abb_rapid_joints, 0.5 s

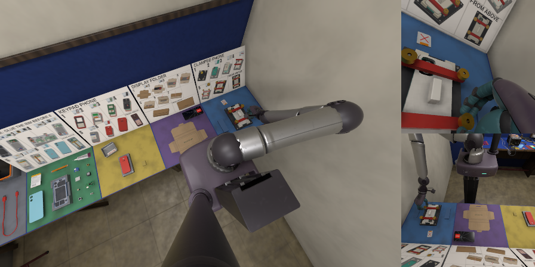R joints 99 77 30 103 -33 -13 -39, 296 -387 57, 3 -1 -100, 92 -38 3, 19, tips 15 32 123, 23 64 125, 6 67 125, -10 40 64, -21 39 58. Torso joints 875. Base. Camera -8 129 933, 33 -14 -93, -39 -92 0
MoveAbsJ [98.7,77.2,30.2,102.7,-33.4,-13.4,-39.0], vmax, fine, tool0;
g_MoveTo 18.8;
Set_thumb [15.2,31.7,123.1];
Set_index [23.4,63.8,124.7];
Set_middle [6.1,67.1,124.7];
Set_ring [-10.1,40.2,63.8];
Set_little [-21.0,38.9,57.5];
Set_torso [875.2];
Set_base [0.0,0.0,0.0];

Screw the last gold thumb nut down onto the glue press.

MoveAbsJ [98.8,77.4,30.5,102.3,-33.4,-13.3,-38.8], vmax, fine, tool0;
g_MoveTo 3.2;
Set_thumb [15.8,39.9,121.3];
Set_index [23.4,59.6,123.7];
Set_middle [6.0,60.0,122.9];
Set_ring [-10.0,40.0,58.6];
Set_little [-20.6,39.1,53.3];
